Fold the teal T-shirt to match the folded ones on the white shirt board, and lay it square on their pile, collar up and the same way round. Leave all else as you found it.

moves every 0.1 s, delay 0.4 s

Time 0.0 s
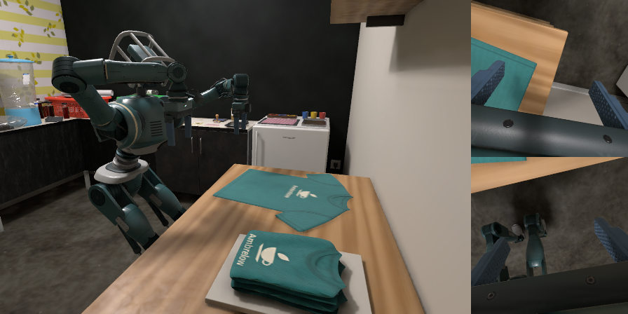C517 R450556477500600500472500404110e377504457 L502567561500600500528500596110e482523632

hold
R503500495500501499500 L502499497500500499500
R508499487499501498500 L505498492499500498500
R513499480499502497500 L507497486499500497500
R516499475498503496500 L509496484499500496500
R517499472498503495500 L511495482499500495500
R519498469498504495500 L512495480498500494500
R520498467498504495500 L512495478498500494500
R522498465497504494500 L513494478498500494500
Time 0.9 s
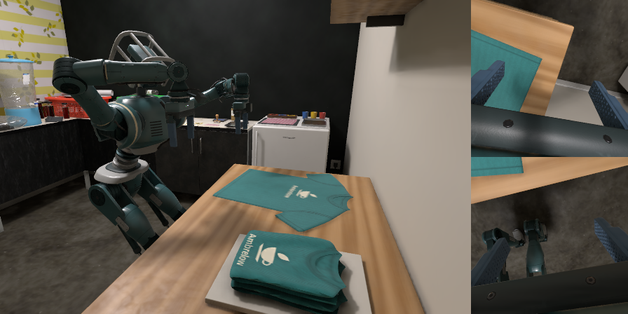C517 R455556469505600498469499405110e378505456 L505566556504600499528500596110e482522628

R522498464497504494500 L514494477498500493500
R523498463497505494500 L514494476498500493500
R523498463497505494500 L514494476498500494500
R522498463497504494500 L513493476498501494500
R521497465497504494500 L513494477498500494500
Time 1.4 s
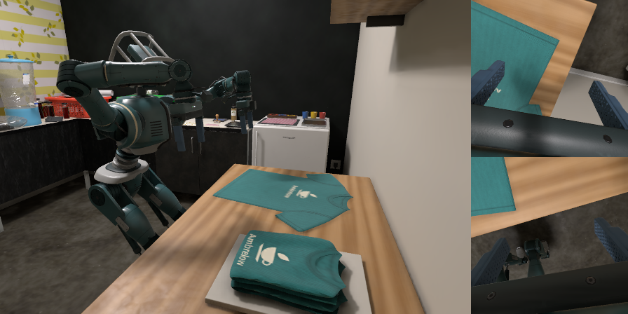C517 R465555452514599494463499407110e383507455 L512563544514599496528500596110e481521617

R521497467497504494500 L513494478498500494500
R520498469497504494500 L512495480498500494500
R518498471498503495500 L511495481498500494500
R516498474498503495500 L510496483498500495500
R514498478498503496500 L508496486499500496500
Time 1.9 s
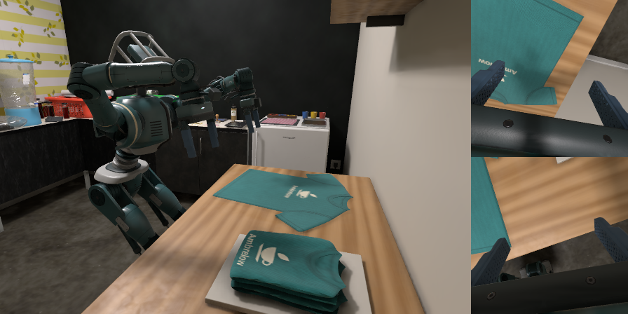C517 R477553433523597488455499411110e391509455 L519560532525597493528500596110e478521605

R509499485498502497500 L506498491499500497500
R504499494
hold
hold
hold
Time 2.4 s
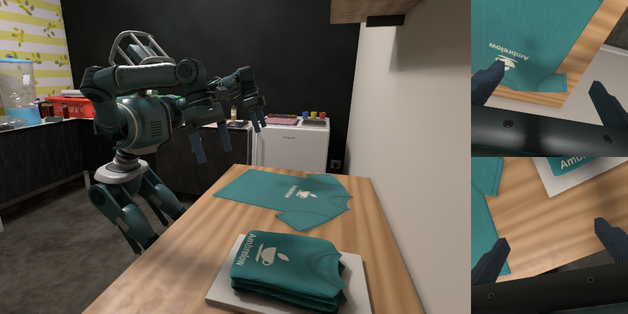C517 R484553420529594484451500413110e399511456 L523558524532594491528500596110e474521596

R499500499
R498500498501501500500
R495499497502502500500
R492499495502504499500
R489498493503505498500
R485497491504507498500e488499497
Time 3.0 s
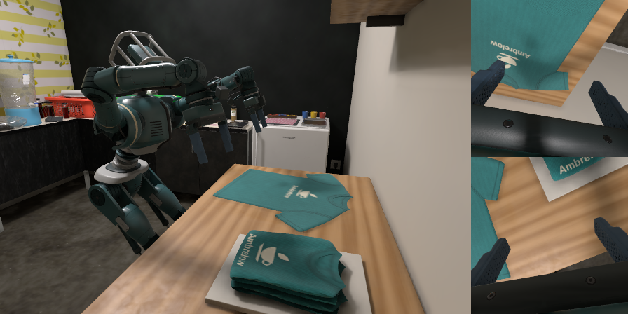C517 R484552420530594483450500413110e398511456 L524558524533594490528500596110e474521596

R482497490506508497500e486498497
R480498489507509497500e483500496
R477500488508510496500e481502495
R475501487509511496500e478503495
R473502488511512496500e477505494
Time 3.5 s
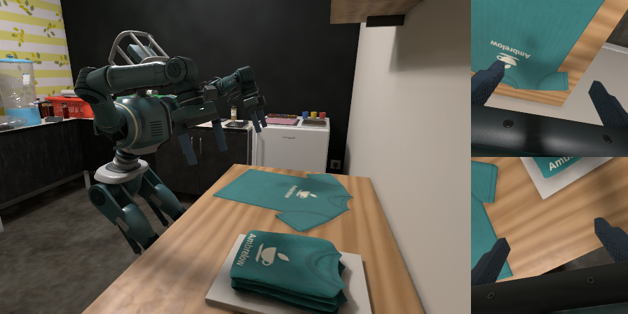C517 R478551416532594486442508419110e393511454 L524558524533594490528500596110e474521596

R471503489513513495500e475506494
R470506490514514495500e473509494 L500500500
R471509493516514494500e473512494
R473512495518514494500e473514494
R475515498520514494500e474517494
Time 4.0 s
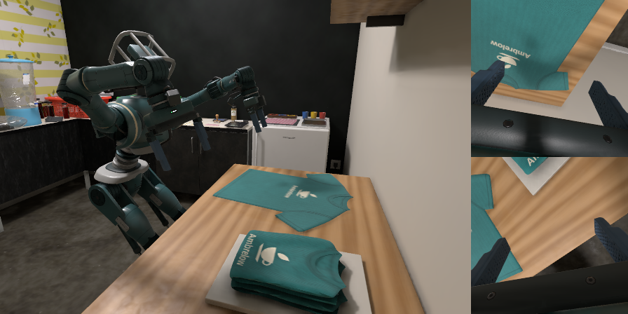C517 R464552410538593497428527436110e381513451 L524558524533594490528500596110e474521596

R477518502521514494500e474521493
R481520506523512494500e476525494
R485521510525511493500e480526493
R491522514527510494500e483529494
R497522520529508494500e487531494
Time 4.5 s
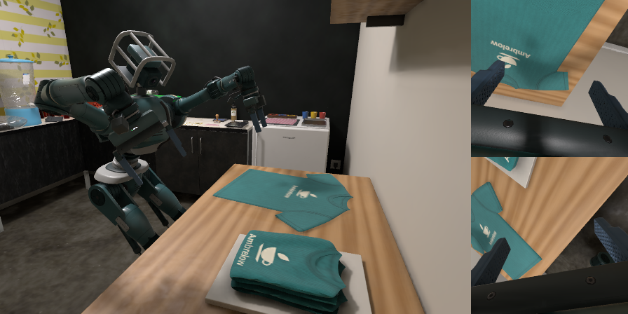C517 R450559408550585516420552470110e367522448 L523557524533594490528500596110e474521596

R503521524530506494500e491534494
R509519529530504495500e497536493
R515515534531501496500e502537494
R520511538531499497500e507535494
R524507541530496497500e513535496
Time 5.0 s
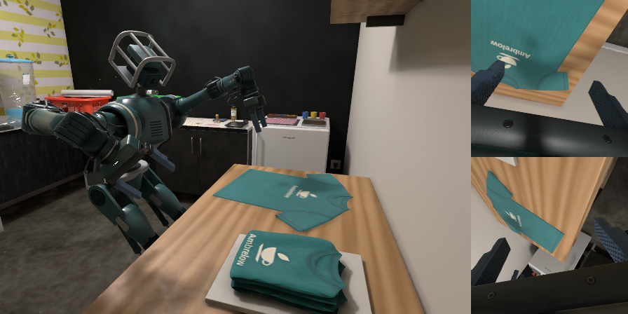C517 R446570416564563545426566514110e358538444 L524557524533594490528500596110e474521596

R527504543527493498500e518534496
R528502543523491498500e522528497
R530499543518489498500e527521498
R530499542513488499500e531519499
R530499541507488498500e532512500
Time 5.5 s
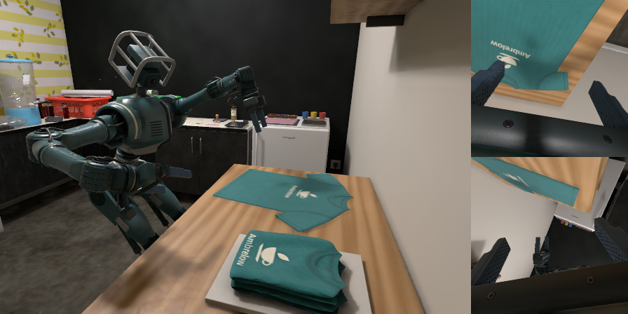C517 R457575436564526572428553544110e363557442 L523557524533594490528500596110e474521596

R528500541501488498500e534506500
R528498540497488497500e535500501
R527498539494488497500e537496502
R525496538491488496500e536490503
R522495536489488496500e535484504
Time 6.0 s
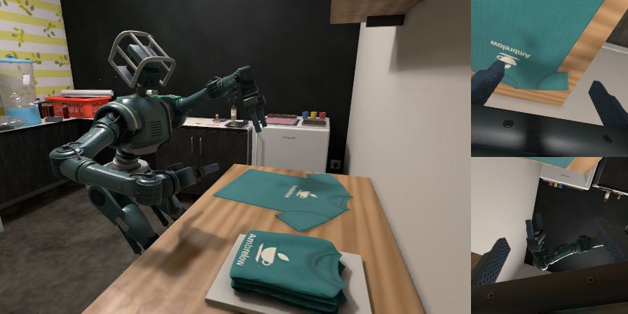C517 R473575458547509588420547538110e379565441 L523557524533594490528500596110e474521596

R520493535488488496500e532482506
R519493532486489496500e532478507
R518494529483490497500e530473509 Le500499500
R518498522479491497500e528471511
R522506513472492496500e531466515
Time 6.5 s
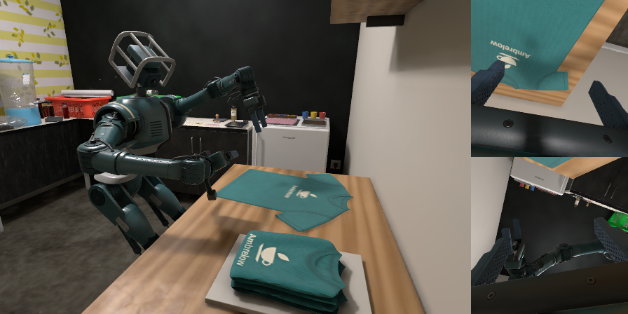C517 R486573478527521594418556511110e398559443 L524557524533594490528500596110e474521596

R526516498465494496500e530468518
R528519483462498496500
R526519473465500497500
R524515468468502497500
R523511466470502497500
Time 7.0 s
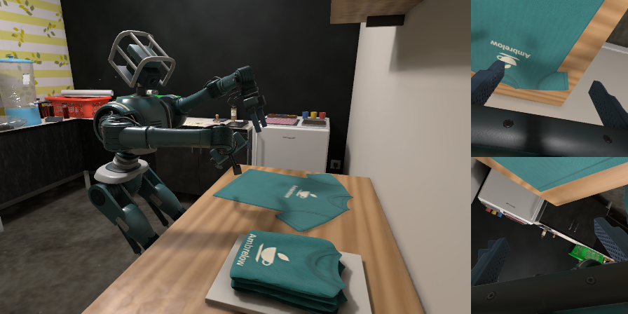C517 R497574487515560578422556472110e415543450 L524558524533594490528500596110e474521596

R522506465472502496500e512493512
R520503466474502496500e512495511
R518500467476503497500e511495511
R516495469478503497500e510495510
R515493472480502497500e509496510
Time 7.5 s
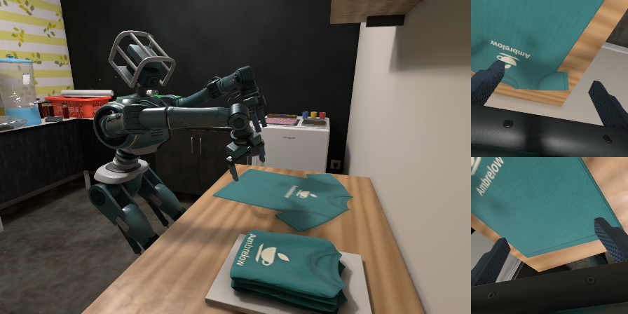C517 R510581471520593532424535446110e425535458 L524557524533594490528500596110e474521596

R513492474481502497500e509496509
R512490477483502497500e507497508
R511488480485501498500e507497509
R509488482486501498500e506497507
R507489485487501498500e504497505
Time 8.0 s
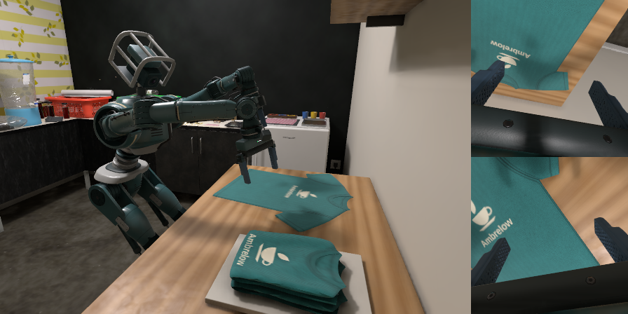C517 R518579455525597493423516439110e430533464 L524557524533594490528500596110e474521596

R506490487490501498500
R505491490492501499500
R504493493493501499500
R503495495495501499500
R502497496
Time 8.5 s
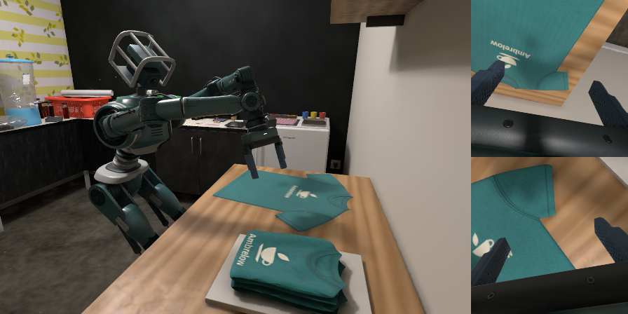C517 R523573446528591470422504438110e433531467 L523557524533594490528500596110e474521596

hold
hold
hold
hold
L498501499500497500500
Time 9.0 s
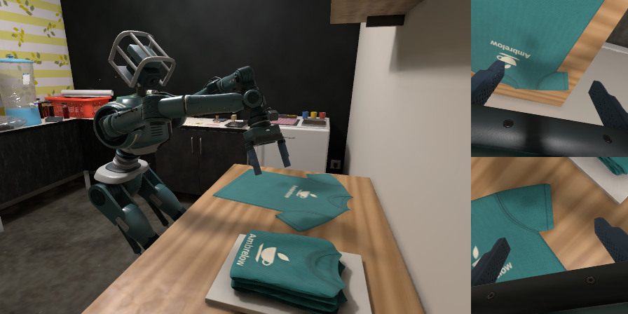C517 R524570443529588463421500439110e434530469 L524557524533594490528500596110e474521596

L495501499499493501497
L493501499498491501500
L493501500498490501500
L493502500499490501500
L492502499499489502496
L492502499498488502500
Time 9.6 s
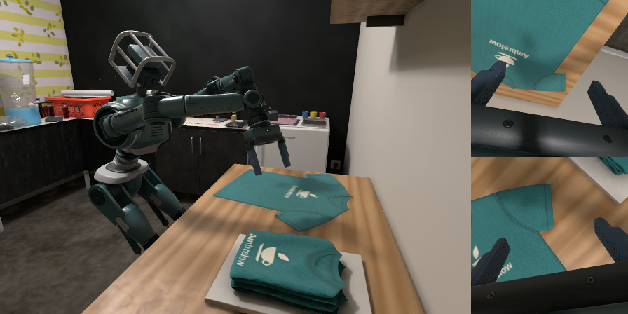C517 R524570443529588463421500439110e434530469 L522558524533594492520502598107e474521596

L491502500498487501500
L490503499498487501500
L490503499498486502495
L490502499498485502500
L489502499498485502500
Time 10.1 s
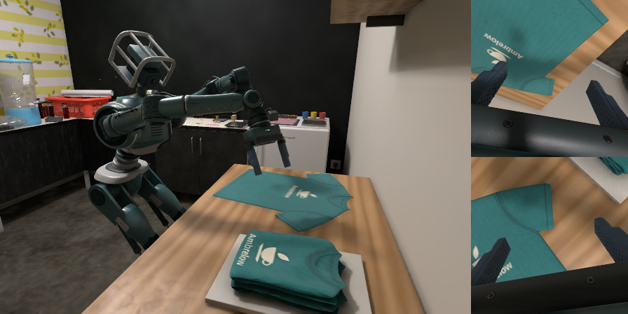C517 R524570443529588463421500439110e434530469 L518559524532595496499505600103e473520595

L488502499497485502500
L489503499497484502495
L488503499498483502500
L487503498498483502497
L487502498497483501500
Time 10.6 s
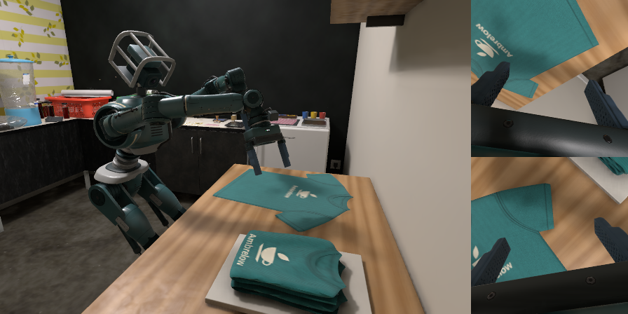C517 R524570443529588463421500439110e434530469 L512560523530596500472509596098e472519593

L488503499497483501497
L487503499497483502500
L487503498498483503497
L487503498498482502500
L487503499497482502497
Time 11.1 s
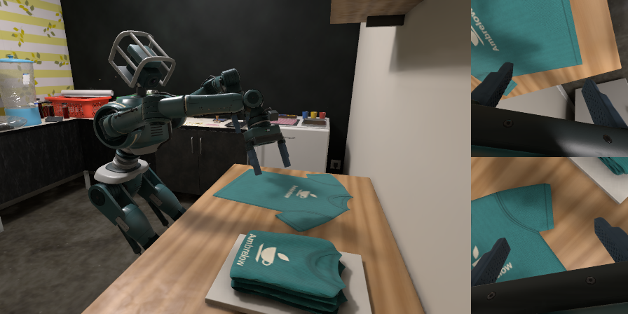C517 R524570443529588463421500439110e434530469 L505561522527596504444512582087e471519592

L486503499497482502500
L486503498497482502497
L486503498497482502500
L487503498497482502497
L487503498497482502500
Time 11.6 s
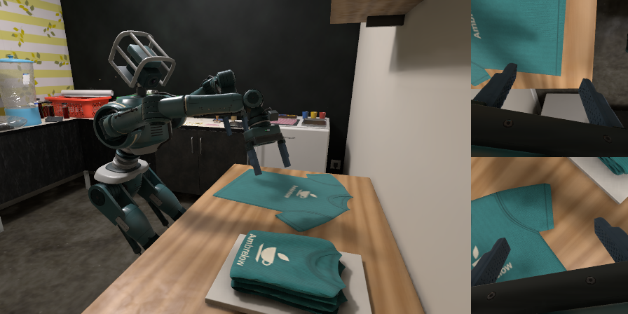C517 R524570443529588463421500439110e434530469 L498563522521598507420513558081e470519590

L486503498497482502497
L487503498498483502500e497496499
L487503498498483503500
L487502498497483502500
L487502498497483502495
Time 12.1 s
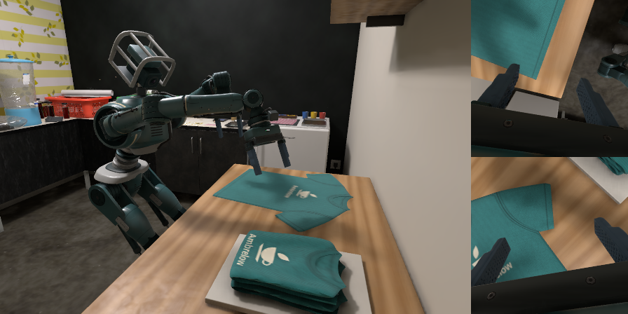C517 R524570443529588463421500439110e434530469 L491564520515599508405512528072e469519590

L488502498497483502500
L488503498498484502497
L488502498498484502500
L489502498497485502500
L489503498497486501500
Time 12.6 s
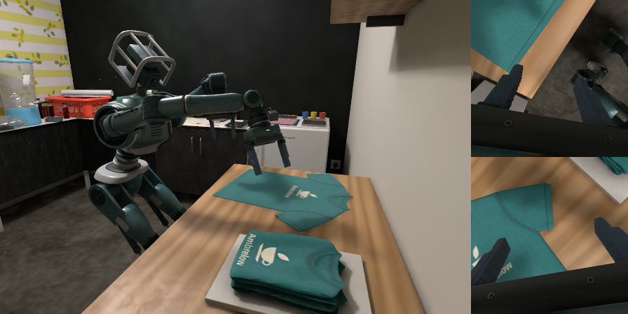C517 R524570443529588463421500439110e434530469 L484566519509599507400509496067e469517590

L490503498498486501496
L490502498498486502500
L490502498498487502500
L491502499498488502500
L492502498498488501496
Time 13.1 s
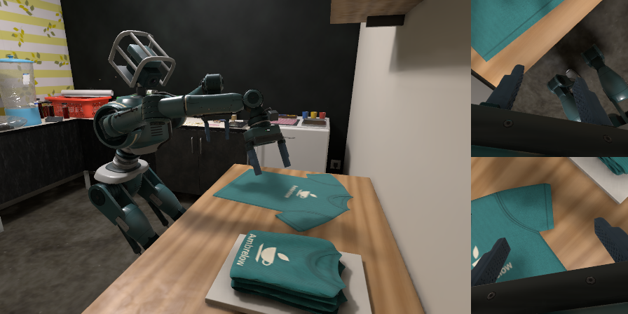C517 R524570443529588463421500439110e434530469 L478567518505600504405506469060e469516591

L492501498498489501500
L492501499499490501500
L494501499499491501500
L495502499499492501500
L497501499499495501500
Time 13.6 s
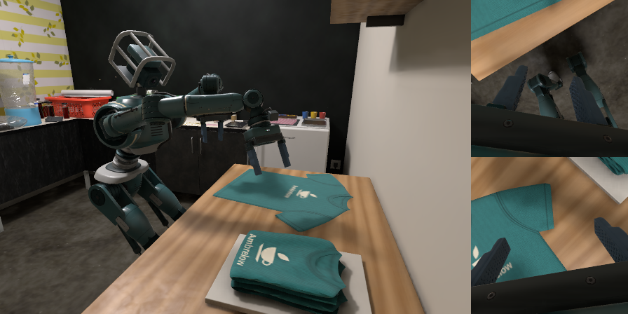C517 R524570443529588463421500439110e434530469 L473568517501600501415502448056e469516592

hold
hold
hold
B501499504
B505495515
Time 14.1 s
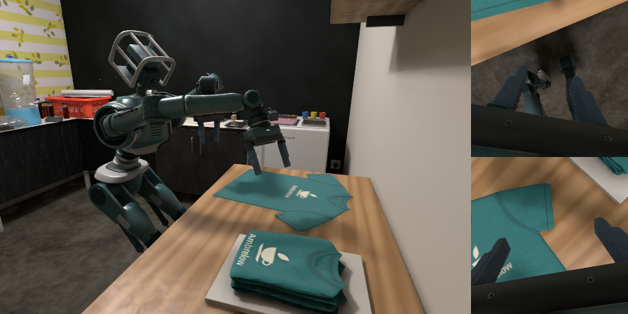C517 R524570443529588463421500439110e434530469 L471569517500600500421500439056e469515592

L500500500 B511489531
B517483546
B521479558
B524477567
B525476571
B525476571
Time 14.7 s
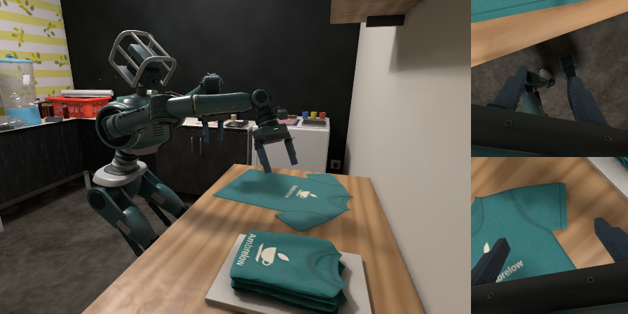C517 R537570450532588466426500433110e445530468 L478569519500600500426500433056e470515594

B523477566
B520480558
B516484546
B511489531
B505495515
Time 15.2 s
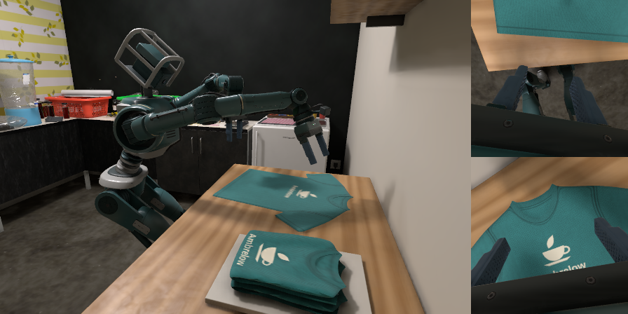C517 R574570477539589474445500416110e480530473 L500569530500600500445500416056e473515600

R499499500
hold
hold
hold
hold
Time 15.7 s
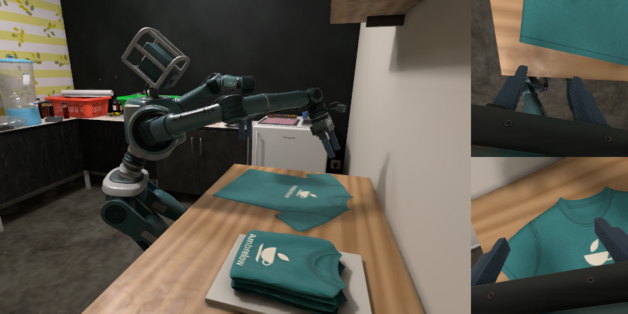C517 R586570491541589478454500411110e493530477 L507569536500600500454500411056e473515603

hold
R502507500500500500493 L501508500
R504515499500500500484 L501517500
R506523499 L502524499
R508525498500500500473 L502527499
R508528498 L503530499
